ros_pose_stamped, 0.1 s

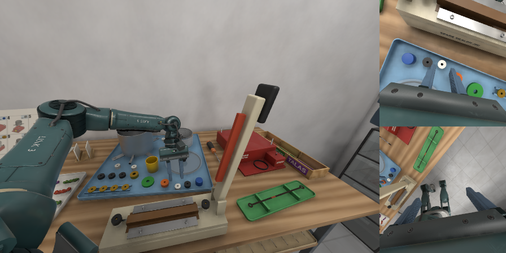R 369 -193 1225, 0 0 -100, 0 -100 0, 110. L 428 245 894, -32 -25 -91, -63 78 0, 33. Base. Head 25 25. Camera 113 39 1287, 82 38 -42, 42 -91 0
right_pose: {position: {x: 0.3691, y: -0.1929, z: 1.2255}, orientation: {x: 1.000, y: 0.001, z: 0.000, w: 0.000}}
right_gripper: {position: 0.1100}
left_pose: {position: {x: 0.4276, y: 0.2450, z: 0.8944}, orientation: {x: 0.327, y: -0.922, z: 0.068, w: 0.197}}
left_gripper: {position: 0.0333}
base: {forward: 0.0000, left: 0.0000, turn_left: 0.000}
head: {pan: 0.435, tilt: 0.438}

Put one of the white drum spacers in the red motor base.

left_pose: {position: {x: 0.4223, y: 0.2385, z: 0.8749}, orientation: {x: 0.327, y: -0.921, z: 0.069, w: 0.200}}
base: {forward: 0.0000, left: 0.0001, turn_left: 0.000}
head: {pan: 0.433, tilt: 0.438}
